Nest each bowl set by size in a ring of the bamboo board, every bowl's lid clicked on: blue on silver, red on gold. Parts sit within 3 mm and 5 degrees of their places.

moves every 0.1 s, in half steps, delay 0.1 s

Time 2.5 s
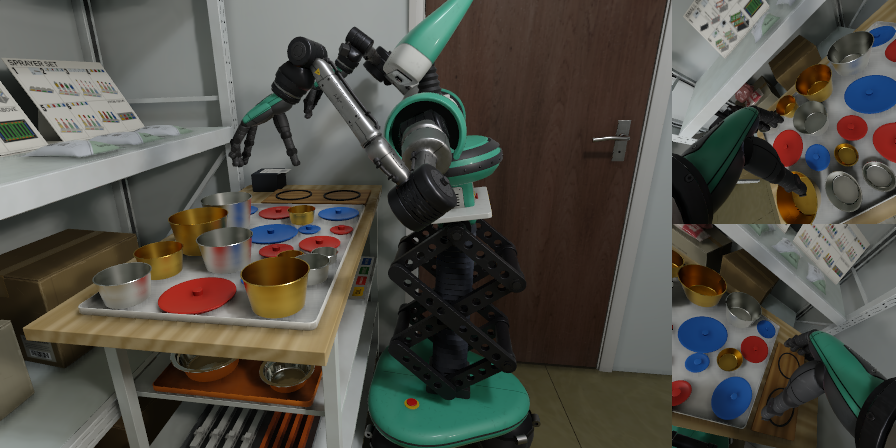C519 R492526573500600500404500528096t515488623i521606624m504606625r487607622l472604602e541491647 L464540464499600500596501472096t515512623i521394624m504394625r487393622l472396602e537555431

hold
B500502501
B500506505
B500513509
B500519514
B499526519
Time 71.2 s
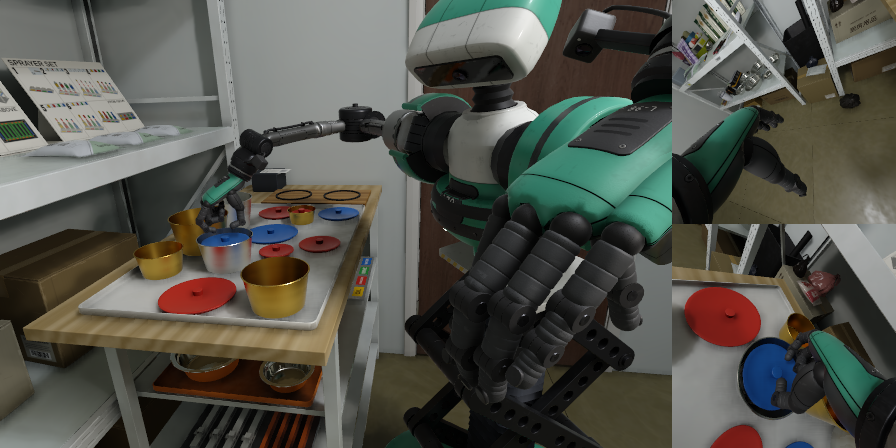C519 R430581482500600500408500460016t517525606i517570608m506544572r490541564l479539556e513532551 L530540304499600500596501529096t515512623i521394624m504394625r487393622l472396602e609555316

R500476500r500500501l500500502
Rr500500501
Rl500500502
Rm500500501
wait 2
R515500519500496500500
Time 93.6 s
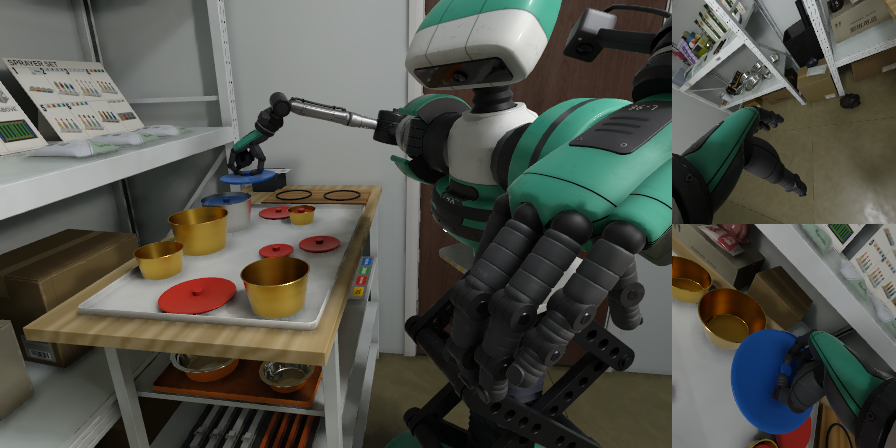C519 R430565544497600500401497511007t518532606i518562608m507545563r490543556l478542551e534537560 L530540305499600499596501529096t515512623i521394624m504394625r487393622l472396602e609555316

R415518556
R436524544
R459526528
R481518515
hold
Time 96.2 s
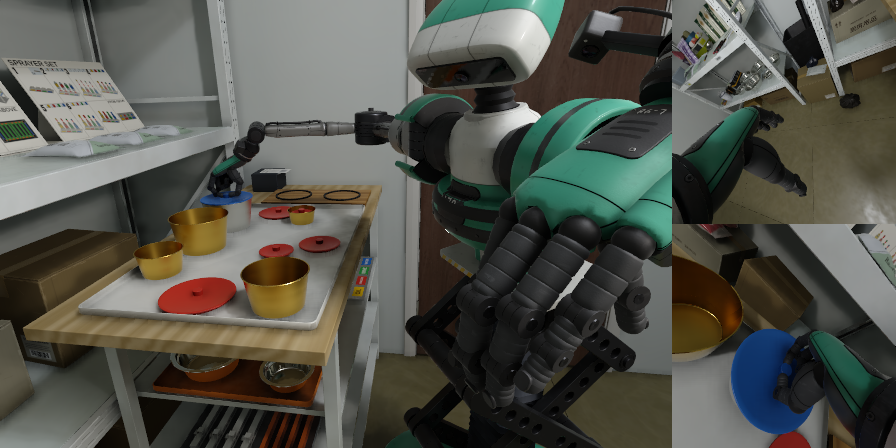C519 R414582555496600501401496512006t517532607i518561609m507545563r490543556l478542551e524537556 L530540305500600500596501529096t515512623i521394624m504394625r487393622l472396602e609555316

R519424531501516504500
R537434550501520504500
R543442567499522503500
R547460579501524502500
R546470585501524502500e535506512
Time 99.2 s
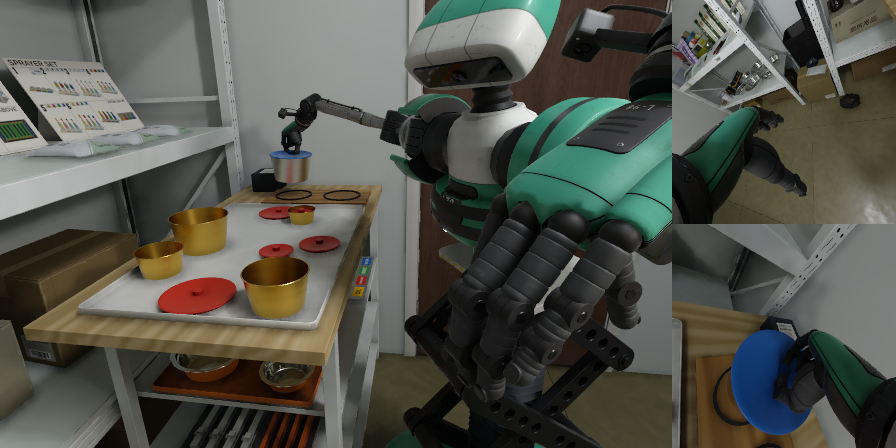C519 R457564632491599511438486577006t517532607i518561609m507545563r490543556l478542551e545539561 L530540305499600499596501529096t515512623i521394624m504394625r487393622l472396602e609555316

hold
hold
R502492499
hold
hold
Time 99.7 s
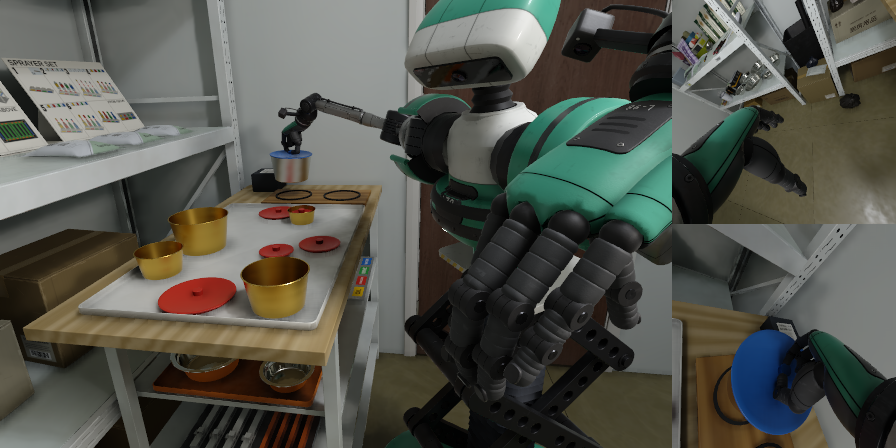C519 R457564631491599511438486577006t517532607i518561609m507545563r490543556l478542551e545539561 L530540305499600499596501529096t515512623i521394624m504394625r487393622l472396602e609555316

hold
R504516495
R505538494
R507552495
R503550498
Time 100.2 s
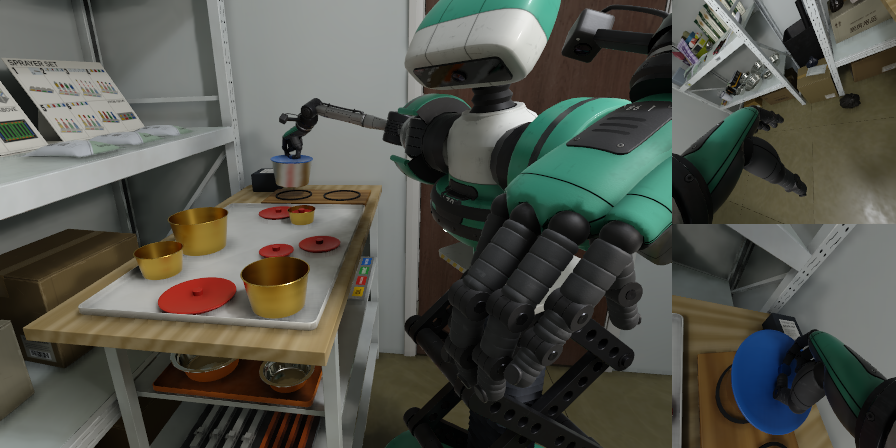C519 R457571631491599511438486577006t517532607i518561609m507545563r490543556l478542551e548539562 L530540305499600499596501529096t515512623i521394624m504394625r487393622l472396602e609555316

R502540499
R501526497
R504510495
R507500493
hold
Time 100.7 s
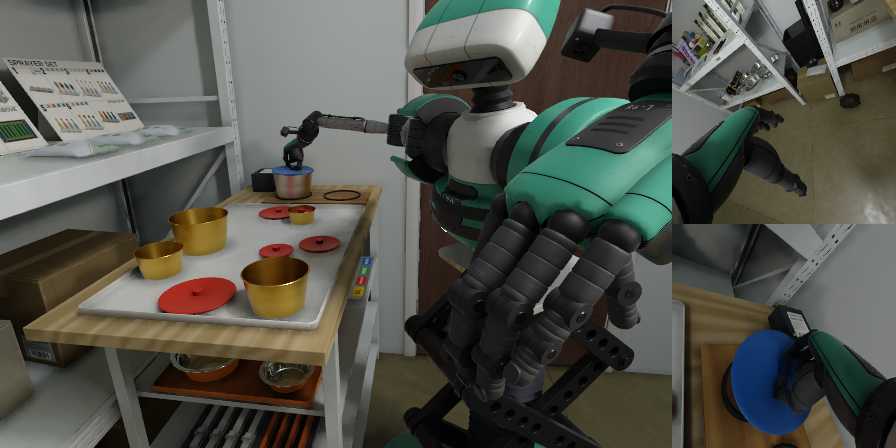C519 R458579630491599511438486577006t517532607i518561609m507545563r490543556l478542551e550540562 L530540305499600499596501529096t515512623i521394624m504394625r487393622l472396602e609555316

R503496498
R498498501495500496500
R495498503491500494500
R492498506489500491500
R493496505490500492500
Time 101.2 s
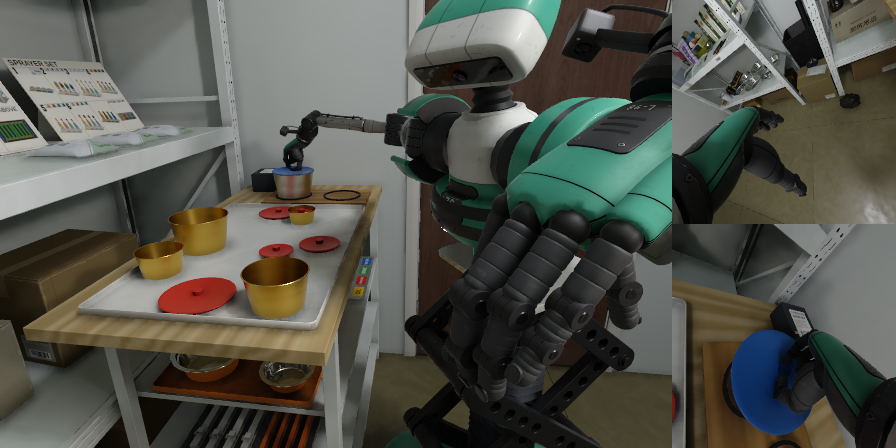C519 R457580631495600506437492578006t517532607i518561609m507545563r490543556l478542551e545539561 L530540305499600499596501529096t515512623i521394624m504394625r487393622l472396602e609555316

R496494501494500495500
R500492500
hold
hold
hold
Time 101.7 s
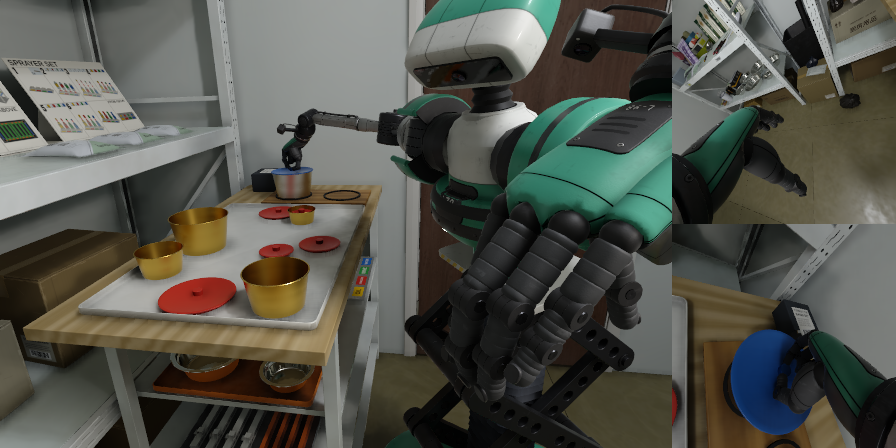C519 R457580631498600503437496578006t517532607i518561609m507545563r490543556l478542551e542539561 L530540305499600499596501529096t515512623i521394624m504394625r487393622l472396602e609555316

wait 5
R501500497t502517491i504483489
R501504497t500506497i501493497
R502508499t500499500i500501500
R502508499i500501500
Rt500498500i500502500
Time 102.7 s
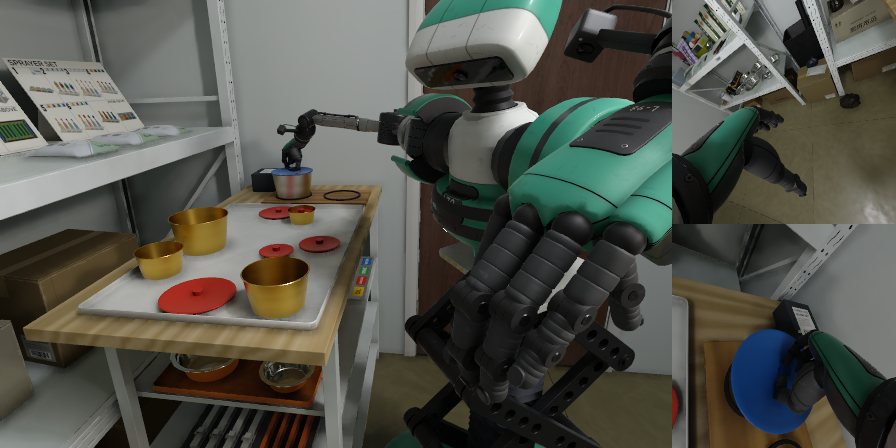C519 R457580631497600503437495578008t517531607i518562608m507545563r490543556l478542551e542539561 L530540304499600500596501529096t515512623i521394624m504394625r487393622l472396602e609555316

Rt500497500i500502500
R501504502t500493501i499507500m500499502r500499501l500499501
R501492502t500492500i499508500m500499505r500500503
R501478502t500493501i499507500m500500506r500499505l500499504
R500456500t500498500i500501500m500500506r500497505l501497505
R502442499t500503500i500498500m500500505r500498505l501498505
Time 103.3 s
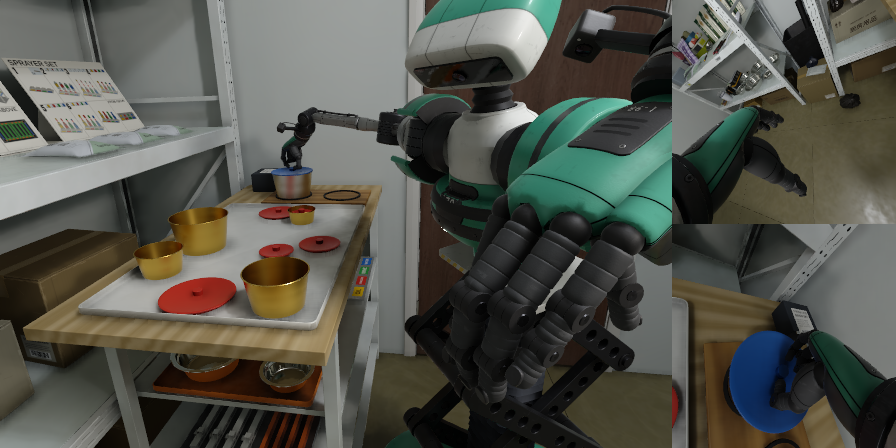C519 R457576631497600503437496578020t517522607i517571608m507545569r490541561l478540555e541538561 L530540305499600499596501529096t515512623i521394624m504394625r487393622l472396602e609555316

R502446499m500499505r500499505l501499504
R500460500r500500502
R500478500r500500502
Rl500500501
hold
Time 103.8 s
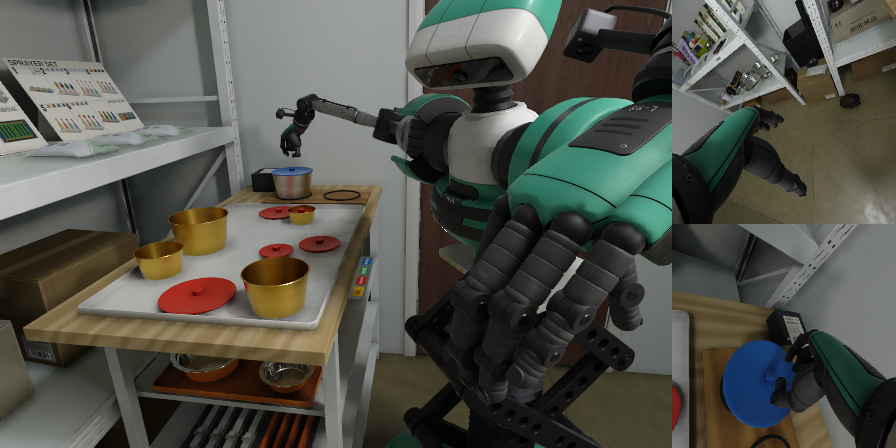C519 R457567631498600503437496578015t517526607i517568608m507544574r490540566l478539559e540537561 L530540305499600499596501529096t515512623i521394624m504394625r487393622l472396602e609555316

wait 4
R498502501
hold
hold
hold
R500500476500492500500
R501500451499484498500e535514505
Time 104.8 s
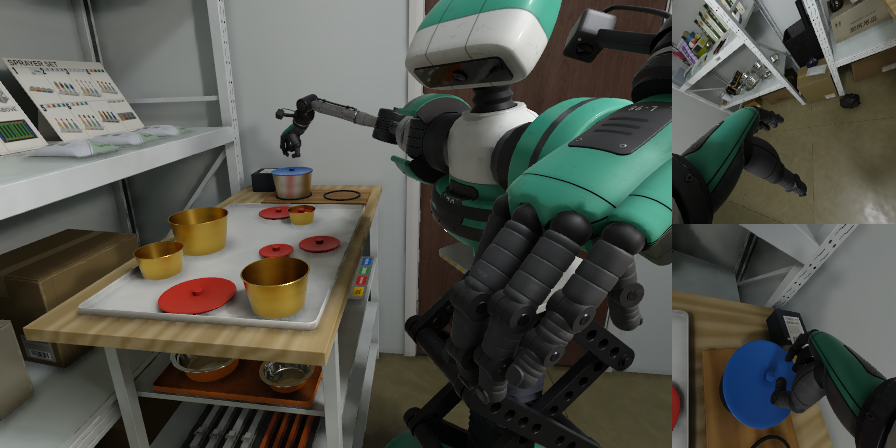C519 R457568631498600503437496578015t517526607i517568608m507544574r490540566l478539559e541537561 L530540305499600500596501529096t515512623i521394624m504394625r487393622l472396602e609555316

R502500436497480499500
R501498434497480499500
R502500428497478499500
R501500420497474499500
R501502405497470499500
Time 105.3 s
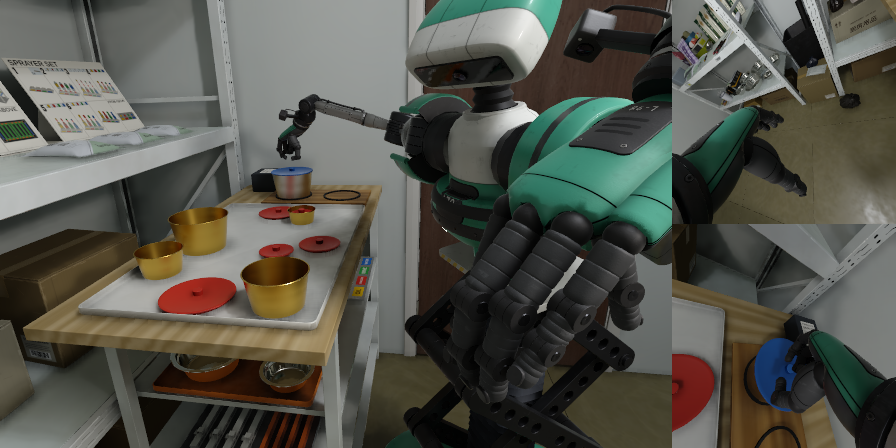C519 R457568614498600502424497565015t517526607i517568608m507544574r490540566l478539559e552540562 L530540305499600500596501529096t515512623i521394624m504394625r487393622l472396602e609555316

R500502393497466499500e538516499
R501504388497464499500
R500504386497462499500
R502506385496462498500
R502506385498464497500e518508498
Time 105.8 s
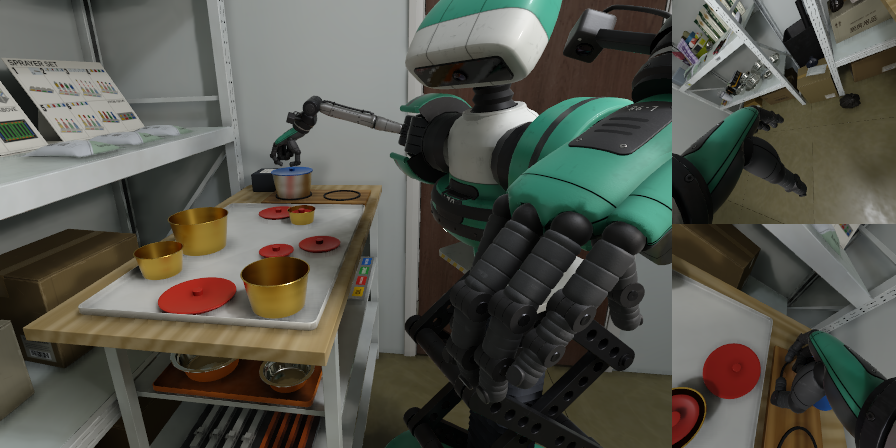C519 R457569587498600502408497540015t517526607i517568608m507544574r490540566l478539559e561543561 L530540305499600499596501529096t515512623i521394624m504394625r487393622l472396602e609555316

R502508385499464498500e515512497
R500508386497462499500e511510498
R500510386497462499500e502504499
R500510386496464498500e500504500
R500514386499464498500e488502501
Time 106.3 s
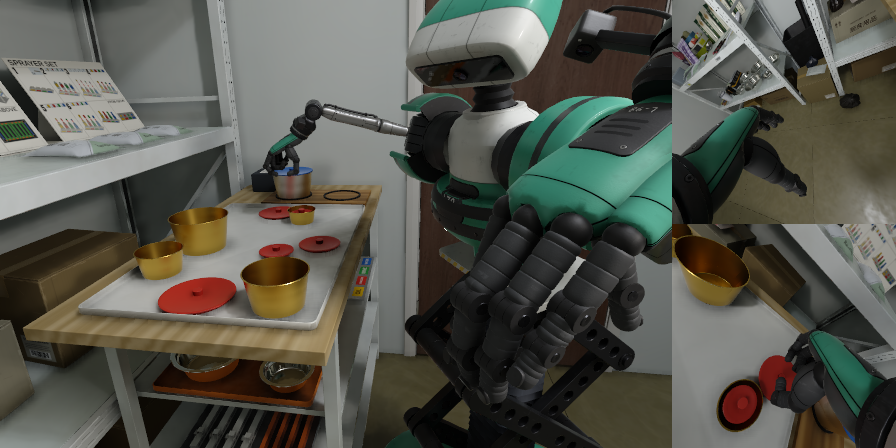C519 R457571558499600501400499509015t517526607i517568608m507544574r490540566l478539559e563545560 L530540305499600500596501529096t515512623i521394624m504394625r487393622l472396602e609554316

R501516388499464498500e484502501
R501518388499464498500e482498502
R499522389497464499500e475496502
R501526391499464498500e471494503
R499530392499464498500e465492505
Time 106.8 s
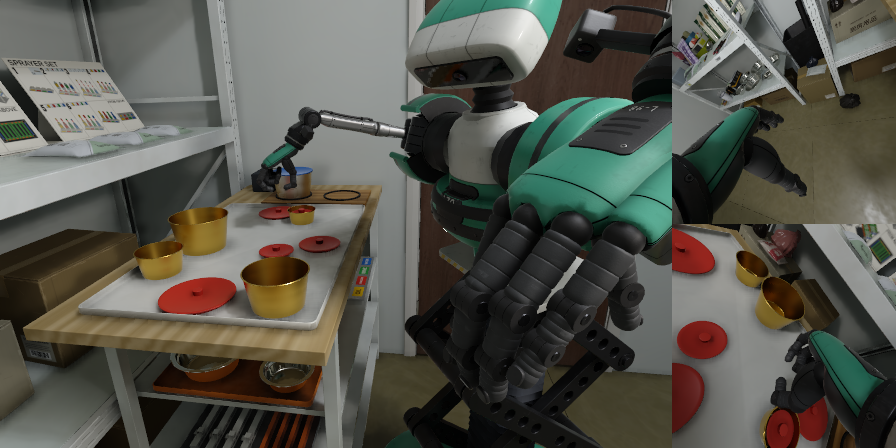C519 R457576529500600501403500477015t517526607i517568608m507544574r490540566l478539559e557544561 L530540305499600499596501529096t515512623i521394624m504394625r487393622l472396602e609555316

R500538393499464498500e461490503
R501544398497464499500e455488502
R503560408499464498500e455492502
R500568422500466500500
R501568451500472500500
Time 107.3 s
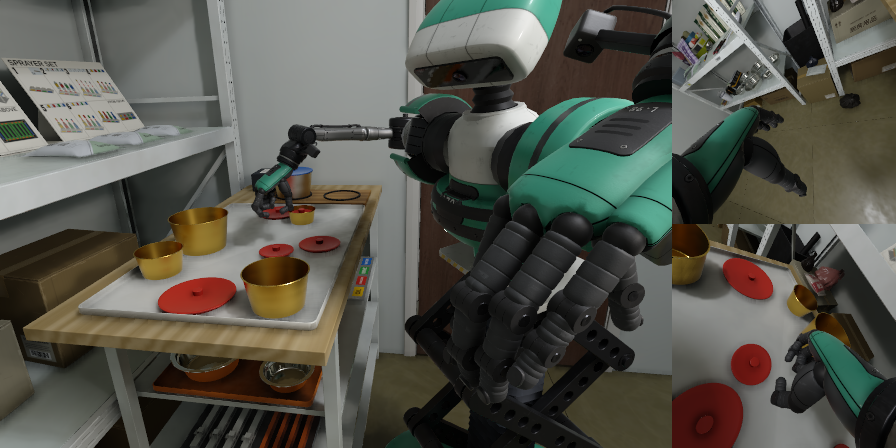C519 R457588503501600501415502448015t517526607i517568608m507544574r490540566l478539559e546541561 L530540304499600500596501529096t515512623i521394624m504394625r487393622l472396602e609555316

R500556476498480501500
R500534493498490501500
R500512500500496500500
hold
R500498500
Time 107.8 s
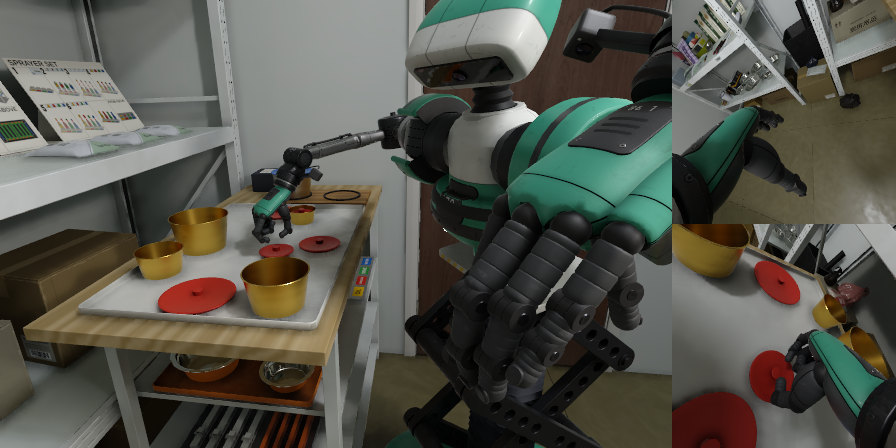C519 R456598498501600502422502437015t517526607i517568608m507544574r490540566l478539559e543541561 L530540305499600499596501529096t515512623i521394624m504394625r487393622l472396602e609555316

hold
R500500500
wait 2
R500516500
R500534500t500502500i500497500
R500538500t500505500i500495500
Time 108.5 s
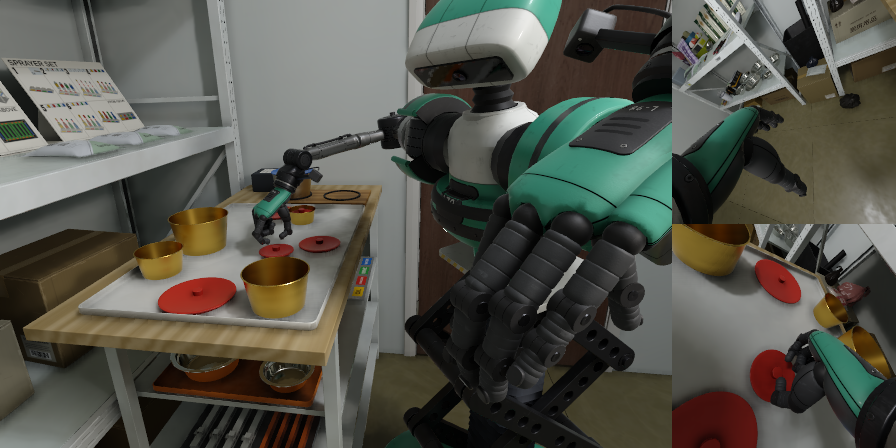C519 R456601498501600502422502437015t517526607i517568608m507544574r490540566l478539559e542540561 L530540304499600500596501529096t515512623i521394624m504394625r487393622l472396602e609555316

R501530502i501495500
R501516502i501495500
R500506500i501495500
Rt500499499i500498499
Rt500502498i500496498m500500498r500500498l501501498
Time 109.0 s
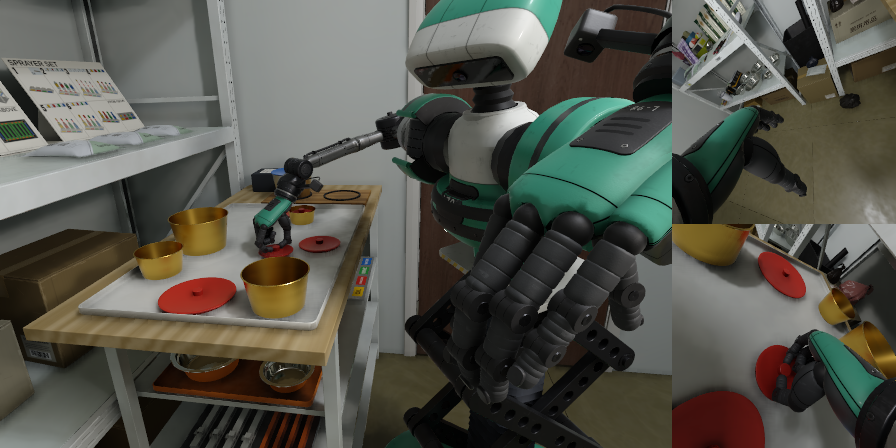C519 R456605498501600501422501437009t517529607i518562608m507544574r490540566l478539559e541540561 L530540304499600500596501529096t515512623i521394624m504394625r487393622l472396602e609555316

Rt501506497i501495497m500500497r500500497
R501498502m500500497r500500497l501501497
R501480502t500507497i501493498m500500497r500500497
R502458503m500500497r500500497l500500498
R504436519500502500500i501492497m500500497r500500497l500500498e525508505
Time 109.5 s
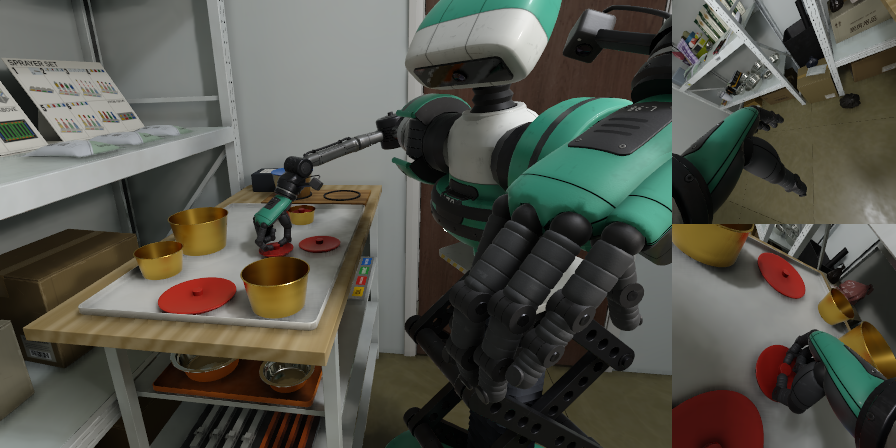C519 R456601499501600502422502438006t518531606i518562608m507544569r490540561l479540556e542540561 L530540305499600500596501529096t515512623i521394624m504394625r487393622l472396602e609555316

R509424542e541514503
R513430566499504498500m500500497r500501497l500501498e551518504
R516446584499504498500
R516464595i502491496m500500497r500501498l500501498
R518474601500502500500
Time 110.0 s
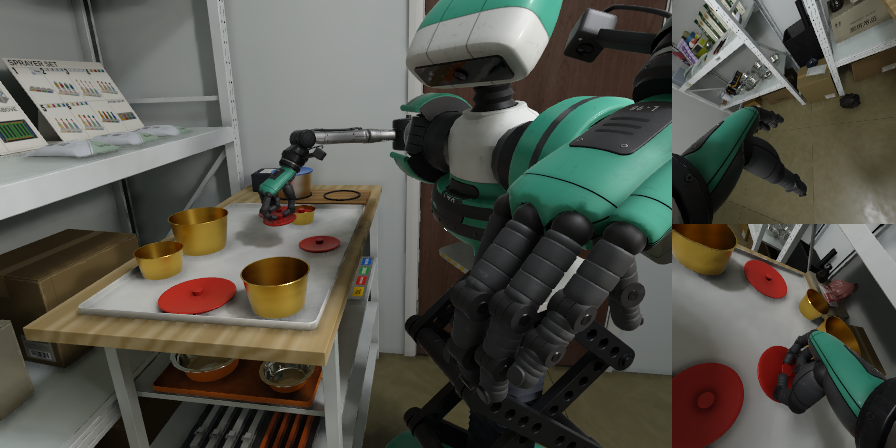C519 R460586516501600501420502440006t518532606i518562608m507544565r490541558l478541553e555544561 L530540305499600500596501529096t515512623i521394624m504394625r487393622l472396602e610554316

R521482602500504500500m500501498r500501498l500501498
R521486602e542516493
R519492603499504498500
R519496603
R518496601502504499500
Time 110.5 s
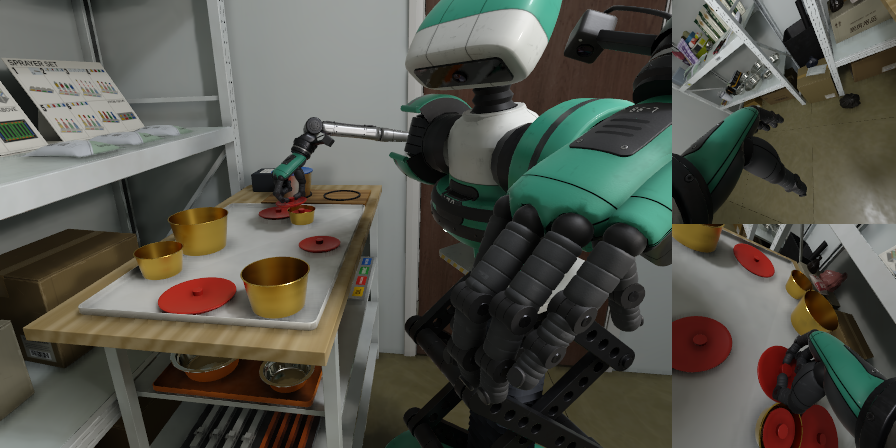C519 R465583542501600500418501442007t518532606i519562608m507545563r490542556l478542551e565547560 L530540304499600500596501529096t515512623i521394624m504394625r487393622l472396602e609555316

R519498599502504499500e511508498
R515500579
R511500558500502500500
R506500530
hold
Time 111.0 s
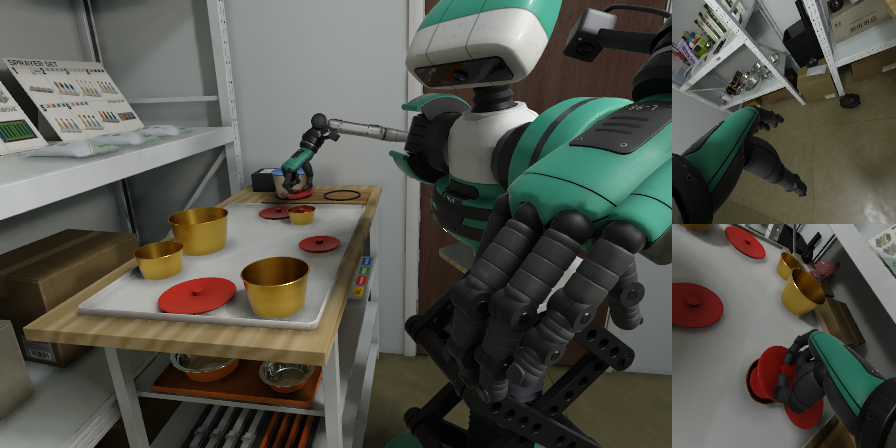C519 R469583560501600501417501445007t518532606i519562608m507545563r490542556l478542551e567548559 L530540305499600499596501529096t515512623i521394624m504394625r487393622l472396602e609555316

hold
hold
hold
R499514498t501507497i501490494r499501500
R501532497i501489494
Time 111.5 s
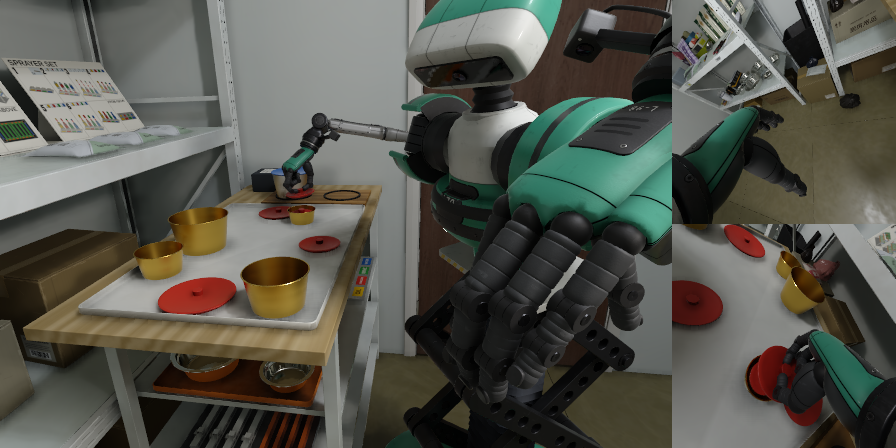C519 R469584560501600501417502445007t518532606i518562608m507545563r490542556l478542551e567548559 L530540305499600500596501529096t515512623i521394624m504394625r487393622l472396602e609555316

R501546497t501508497i502489494
R500548500
R500540500
R500530500
R500524500
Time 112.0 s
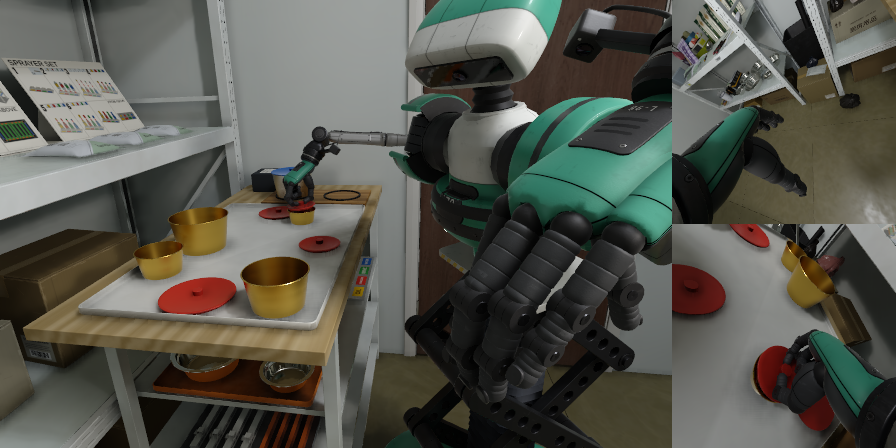C519 R469594560501600501417502444007t518531606i518561608m507545563r489543556l478542551e568548559 L530540305499600500596501529096t515512623i521394624m504394625r487393622l472396602e609555316

R500524500
R502524499
R502530499e499508498
R500530500e499510498
R501528502
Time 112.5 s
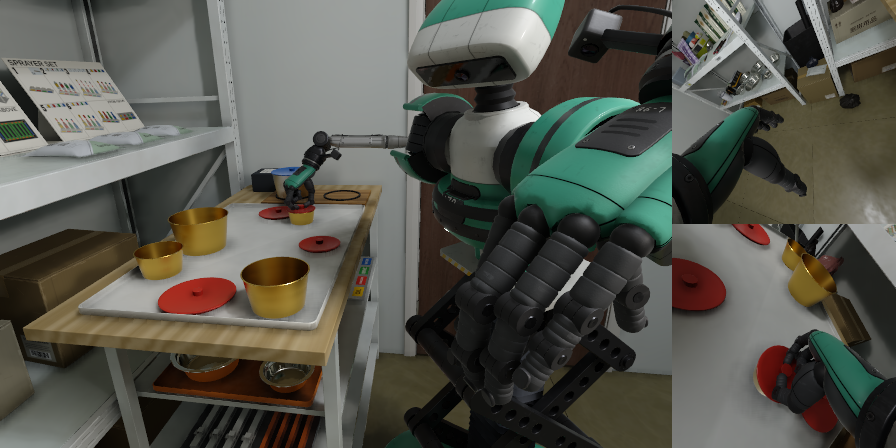C519 R469596560500600501417500445007t518531606i518561606m507545563r489543556l478542551e568550559 L531540304499600500596501529096t515512623i521394624m504394625r487393622l472396602e609555316

hold
hold
R500496500
R496462498
R487432487503500498500
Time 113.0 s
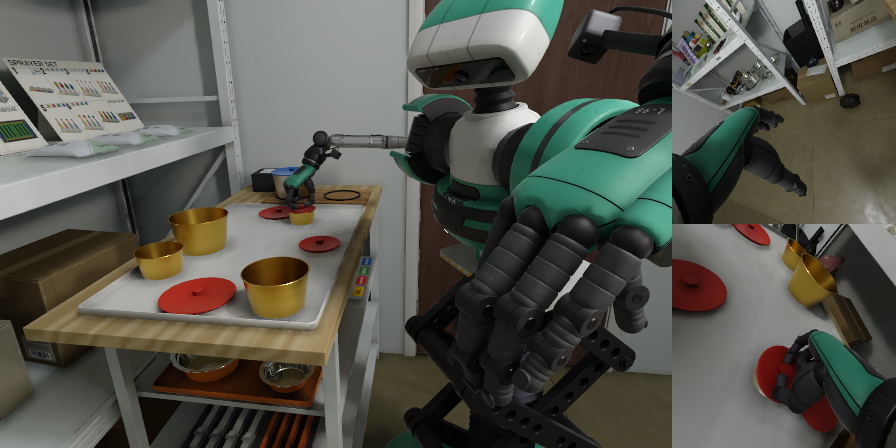C519 R468594560501600501417501445007t518531607i518561608m507545563r489543556l478542551e568549559 L530540305499600499596501529096t515512623i521394624m504394625r487393622l472396602e609555316

R478418474t500509495
R465422456502500499500
R452434443e446486510
R441450434501500497500e435486508
R434460431502500499500
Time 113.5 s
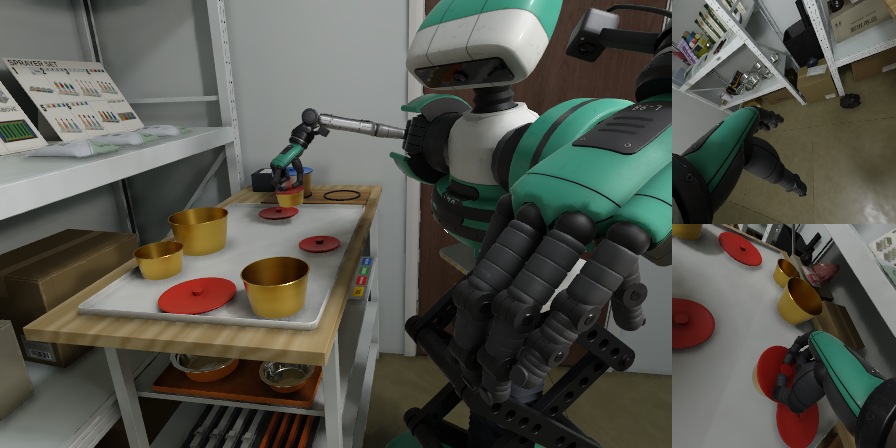C519 R459576548502600502417503445007t518531606i518561608m507545563r489543556l478542551e557545561 L530540304499600499596501529096t515512623i521394624m504394625r487393622l472396602e609555316

R433468427502500499500
R434472424
R434478424
R434482424
R433486422502500499500
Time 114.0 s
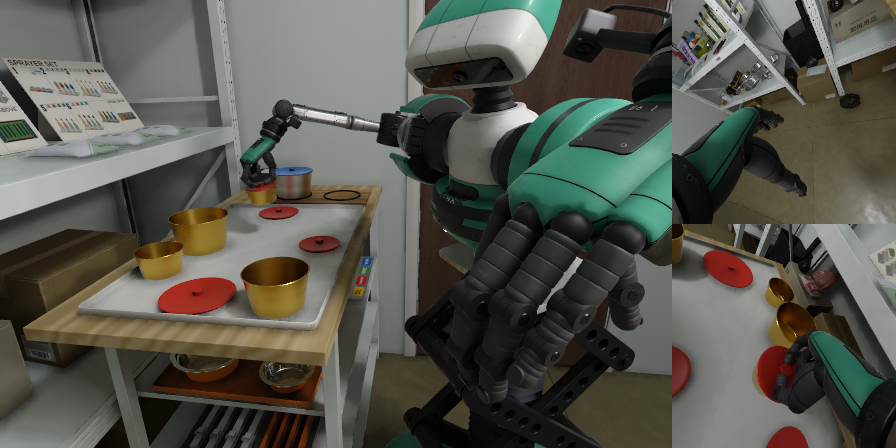C519 R441570529503600502417504444007t518531606i518561608m507545563r489543556l478542551e538539560 L530540304499600499596501529096t515512623i521394624m504394625r487393622l472396602e609555316

R430488422
R431490424
R431492424501502502500
R433494422
R433496422501500502500e422480456
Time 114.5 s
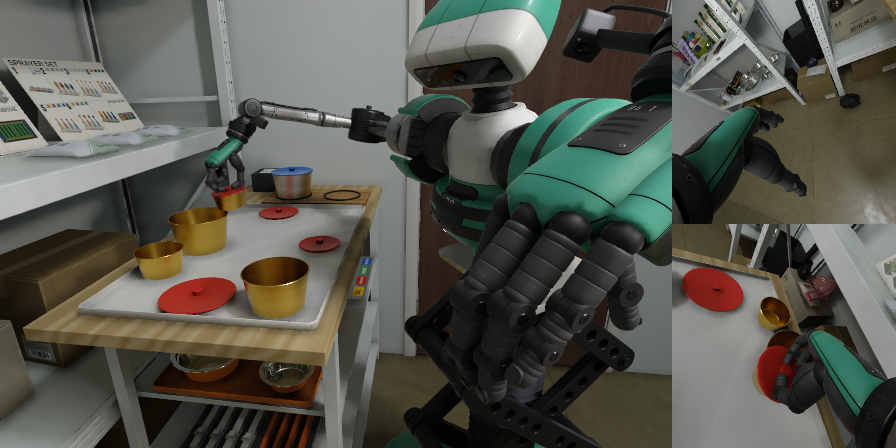C519 R423568509504600503417505445007t518531606i518561608m507545563r489543556l478542551e517534553 L530540305499600499596501529096t515512623i521394624m504394625r487393622l472396602e609555316

R431496424e425476450
R431494424503500501500e427474443
R432498425
R431498424
R431502424
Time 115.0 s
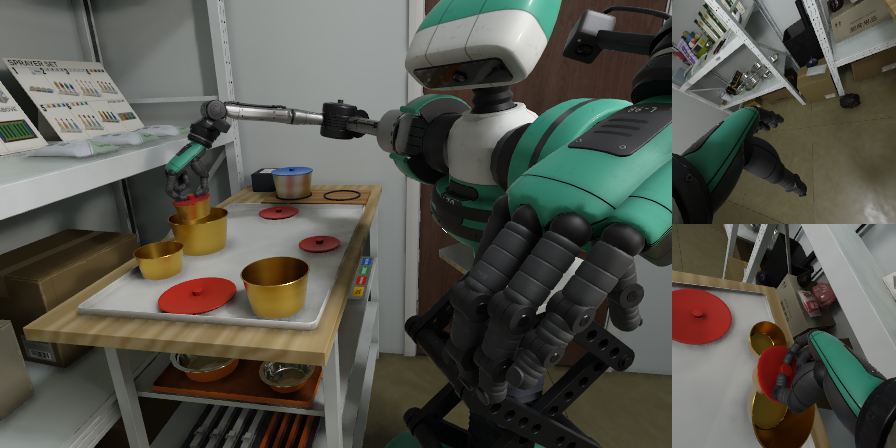C519 R406567489505600504417506444007t518531606i518561608m507545563r489543556l478542551e497529537 L530540304499600499596501529096t515512623i521394624m504394625r487393622l472396602e609555316

R435506426
R446520438
R457532454501500502500
R473540475
R488534489
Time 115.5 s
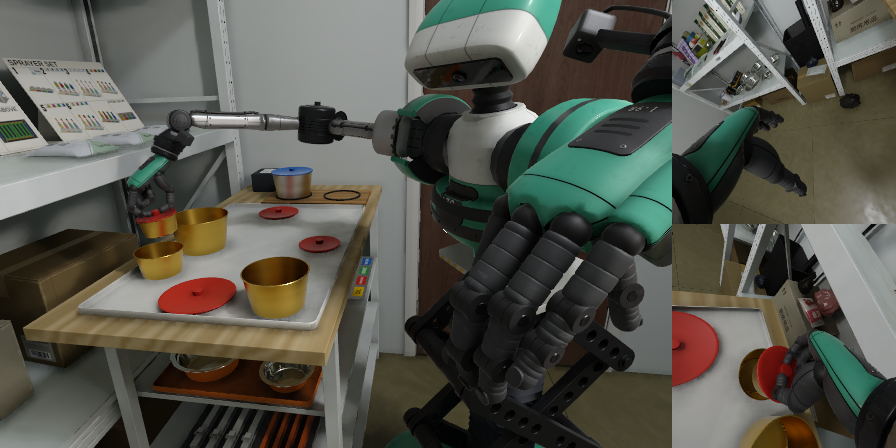C519 R393573475506600504417507444007t518531606i518561608m507545563r489543556l478542551e486530520 L530540304499600499596501529096t515512623i521394624m504394625r487393622l472396602e609555316

R496522498
R500508500500500500500
hold
hold
hold
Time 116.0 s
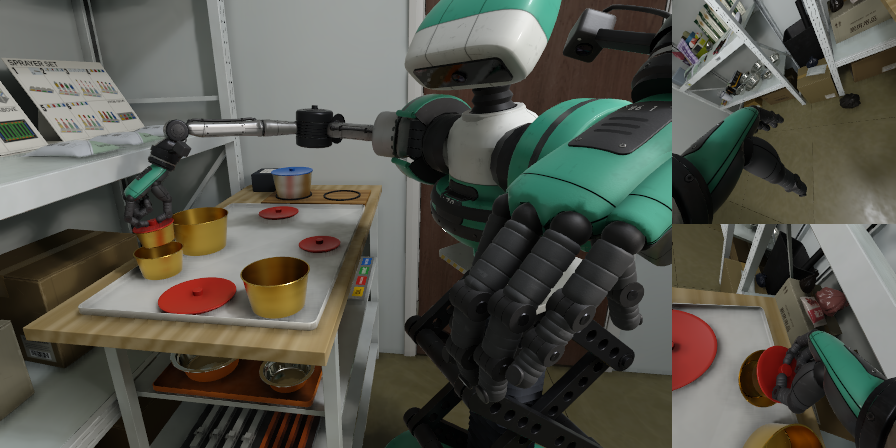C519 R392577474506600504417507444007t518531606i518561608m507545563r489543556l478542551e486531520 L530540304499600500596501529096t515512623i521394624m504394625r487393622l472396602e609555316

Rt500508497i502489494
hold
hold
hold
R501514502
R502532503
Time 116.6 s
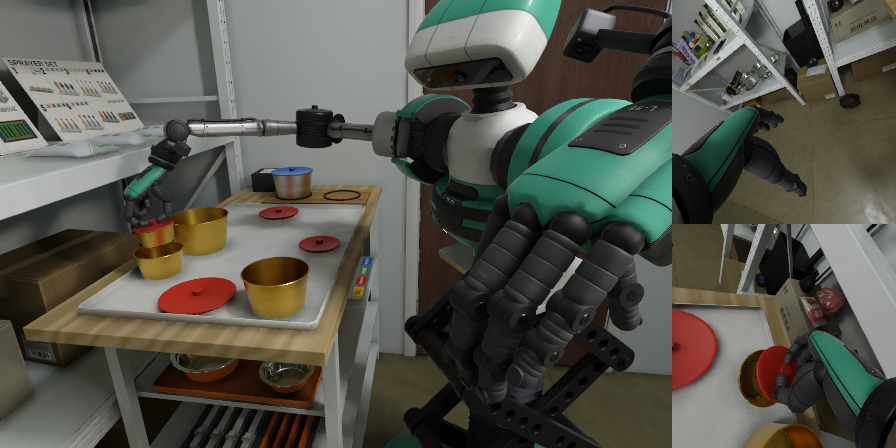C519 R392577474506600504417507444007t518531607i519561608m507545563r489543556l478542551e486532520 L530540304499600500596501529096t515512623i521394624m504394625r487393622l472396602e609555316

R502550503
R501556502e497514499
R500554500
R500544500
R500534500
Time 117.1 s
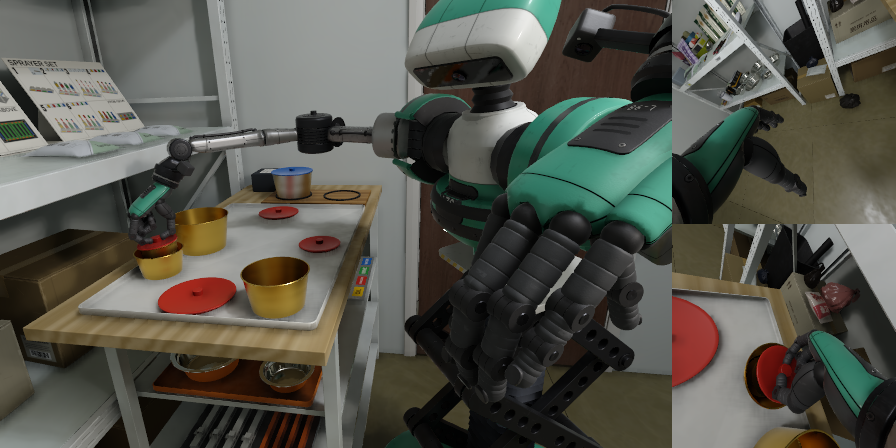C519 R392589475506600504417507444007t518531607i519561608m507545563r489543556l478542551e486536520 L530540305499600500596501529096t515512623i521394624m504394625r487393622l472396602e609555316

R500522500
R500510500
hold
hold
hold
hold
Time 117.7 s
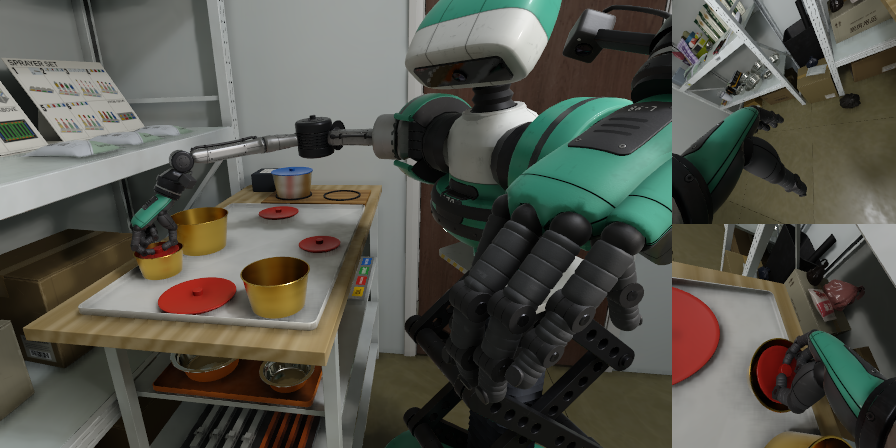C519 R392594475506600504417507445007t518531607i519561608m507545563r489543556l478542551e486537520 L530540304499600500596501529096t515512623i521394624m504394625r487393622l472396602e609555316

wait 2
R502502499
R503506498t500506497i501491495
R503508498t500502499i500497498
R501508502t500499500i500501500
hold
Rt500498500i500502501
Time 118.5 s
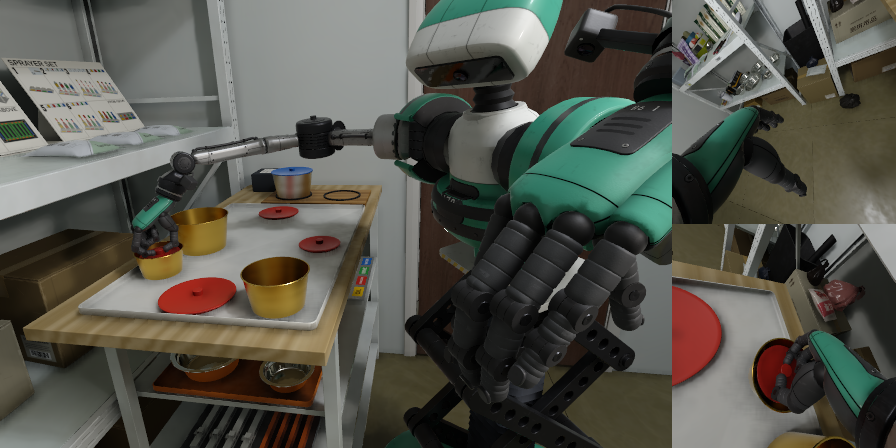C519 R393595475505600504417507445008t519530607i518562607m507545563r489543556l478542551e486538520 L530540304499600500596501529096t515512623i521394624m504394625r487393622l472396602e609555316

R500504500t500497500i500503501
R500502500t500498499i500504501
R500490500
R500476500t499499500i499506502
R499454498t499497500i499507500m500499505r500500503l500498503
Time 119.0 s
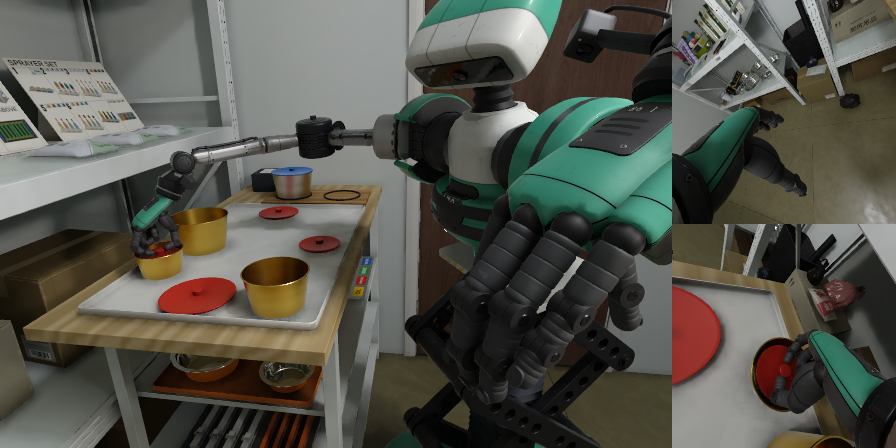C519 R393593475506600504417507445013t519527606i518566608m507545563r489543556l478542551e486537521 L530540304499600500596501529096t515512623i521394624m504394625r487393622l472396602e609555316

R502440499t499497500i499504500m500498507r500499504l500499503
R502442499t499498500m500499507r500498507l501498506
R500460500m500500506l501500504
R500480500r500501503l500500503
R500492500r500500502l500500502
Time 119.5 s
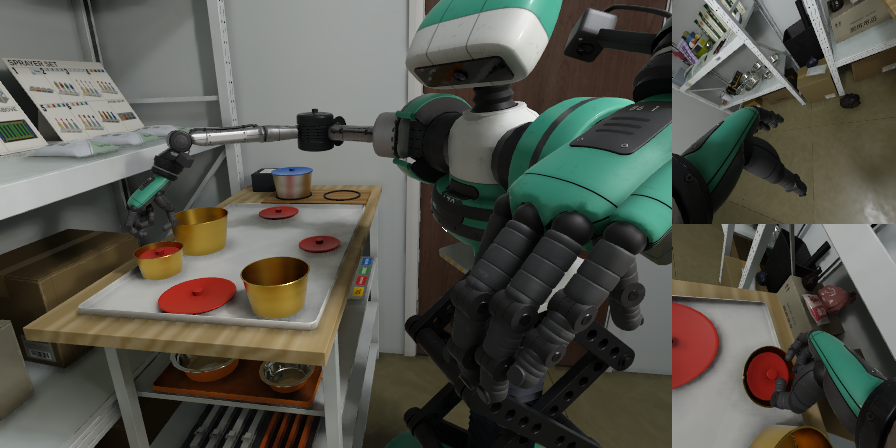C519 R393582475506600504417507444018t517524607i517570608m507543573r490541563l478540557e486533521 L530540304499600500596501529096t515512623i521394624m504394625r487393622l472396602e609555316

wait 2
Rr500499501l501500501
R500500500m499500501
Rl501499501
hold
R504500502
R526500509500494500500e515494529
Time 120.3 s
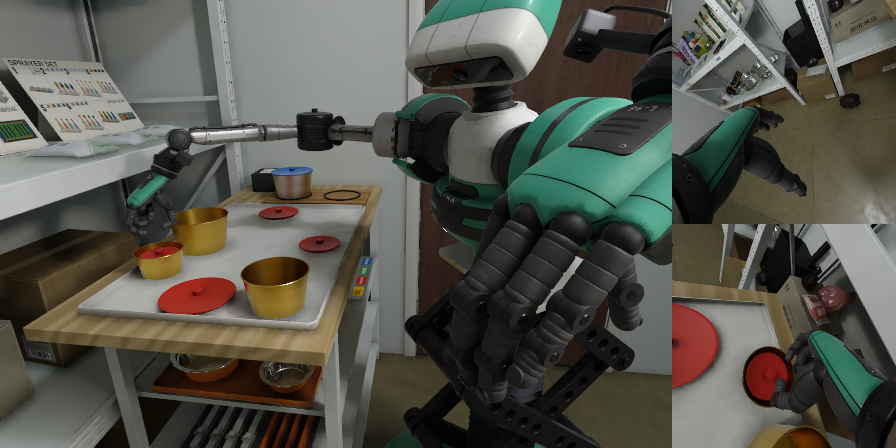C519 R393582475506600504417507444018t517524607i517570608m506543574r490540566l479539560e486533521 L530540304499600500596501529096t515512623i521394624m504394625r487393622l472396602e609555316

R548500518498488501500e529494553
R562498523498484501500
R568498526498482501500
R584502530497478499500
R600502536497474499500
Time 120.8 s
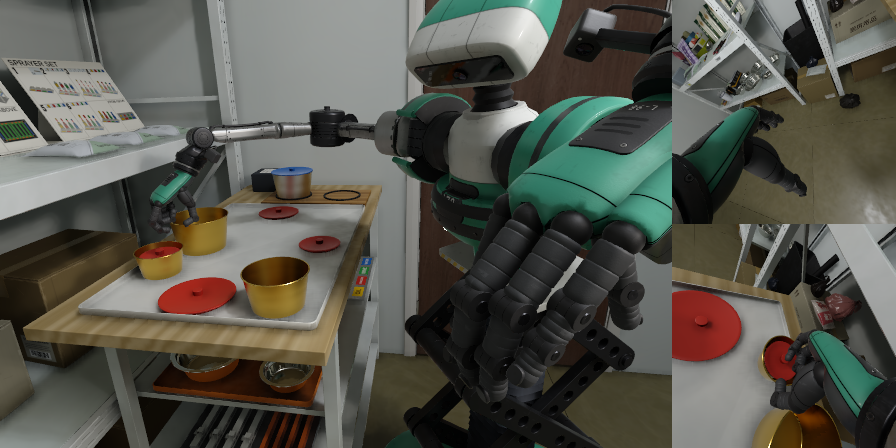C519 R408581480503600504426505433018t517524607i517570608m506543574r490540566l479539560e497534536 L530540305499600500596501529096t515512623i521394624m504394625r487393622l472396602e610554316

R609504539497472499500
R612504540497470499500
R612504540498470497500
R609506539498470497500
R609506539497470499500
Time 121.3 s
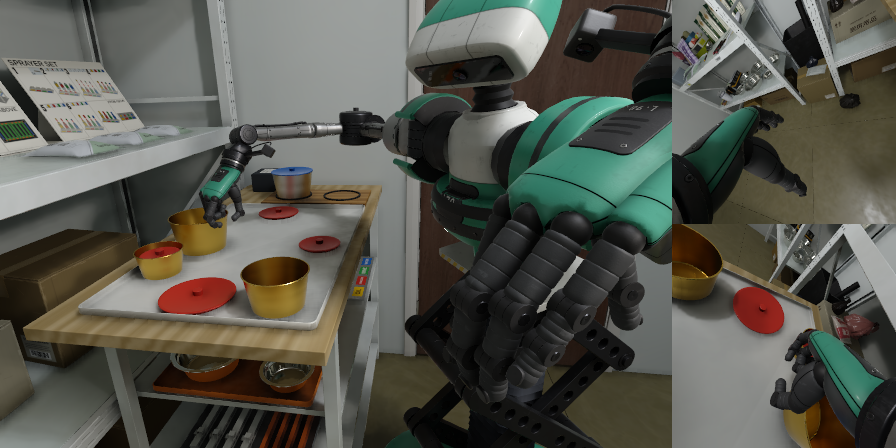C519 R436582490501600504444504417018t517524607i517570608m506543574r490540566l479539560e518536553 L530540305499600500596501529096t515512623i521394624m504394625r487393622l472396602e610554316

R609510539497470499500
R609512539496470498500e590508533
R609514539498470497500e594514528
R609518539496470498500
R606520539496470498500
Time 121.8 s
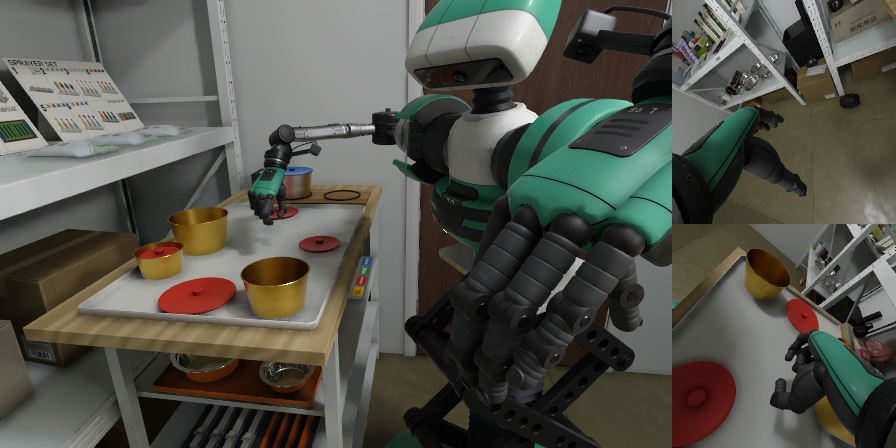C519 R463586500499600502467502406018t517524607i517570608m506543574r490540566l479539560e542538561 L530540304499600500596501529096t515512623i521394624m504394625r487393622l472396602e609555316

R604534538498472497500
R594540535497472499500e581510498
R570546525496476498500
R542544515496482498500
R518530509
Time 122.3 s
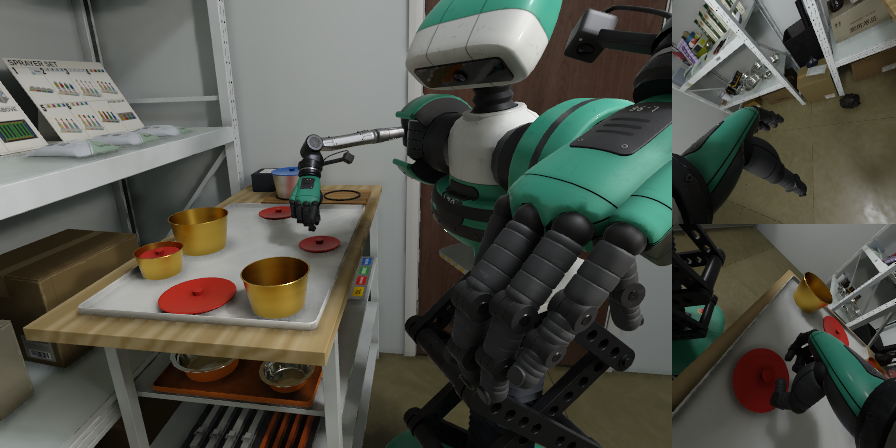C519 R483596507499600500488500401018t517524607i517570608m506543574r490540566l479539560e560540561 L530540305499600500596501529096t515512623i521394624m504394625r487393622l472396602e609555316

R505512504
hold
hold
hold
R501518502
R499536503t500503500i500497500
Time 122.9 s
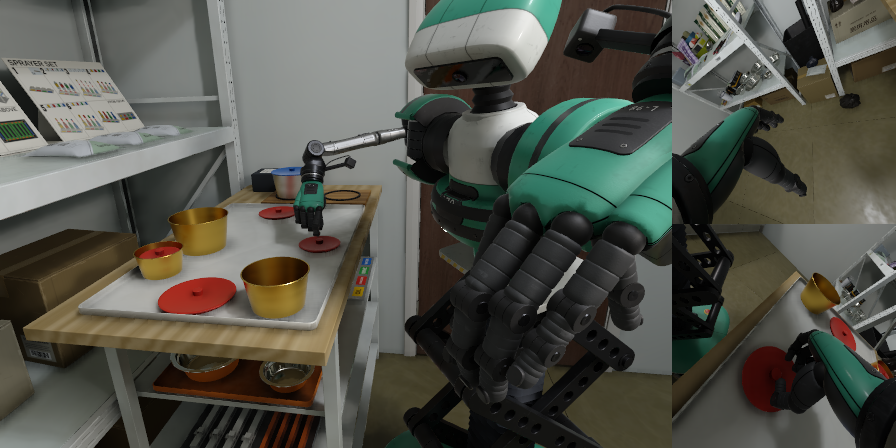C519 R484598507500600500489500401018t517524607i517570608m506543574r490540566l479539560e560540561 L530540304499600500596501529096t515512623i521394624m504394625r487393622l472396602e609555316

R498540501t500505500i500495500
R500530500i500495500
R501518502i500495500
Ri501494500
R501502502t500497500
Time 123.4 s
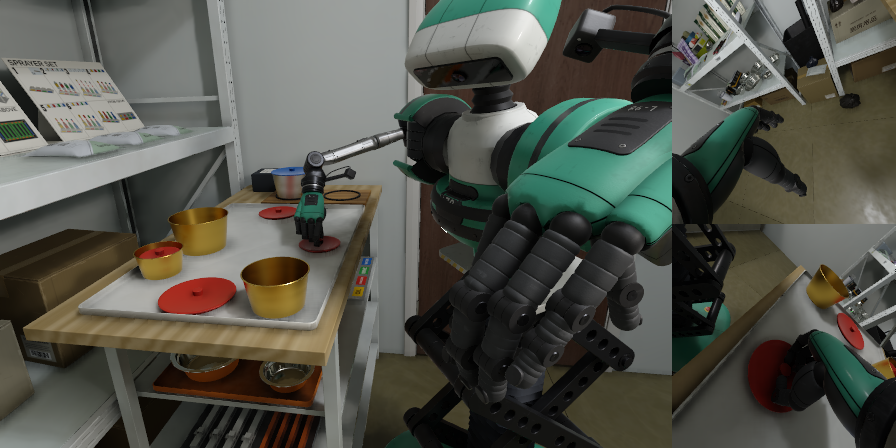C519 R484605507500600500489500401010t517529607i518564608m506543574r490540566l479539560e558539561 L530540304499600500596501529096t515512623i521394624m504394625r487393622l472396602e609555316

Ri501495500
Rt501501499i500499499
R500498500t500505498i500498498m500500498r500501499l500500499
R500480500500502500500t501508497i501495497m501500497r500500497l500500497
R494454499500506500500t500507498i501493497m501500497l501500497
